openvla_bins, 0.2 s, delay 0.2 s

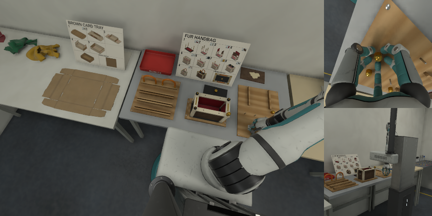R 591 143 941, 0 39 92, 53 -78 33, 33, tips 0 -24 147, 23 -8 147, 15 20 147, -15 20 146, -24 -8 146. Base. Camera 938, 0 -39 -92

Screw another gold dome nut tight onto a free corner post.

128 128 128 128 128 128 29 128 131 128 125 129 128 126 126 128 129 126 128 130 129 128 128 128 128
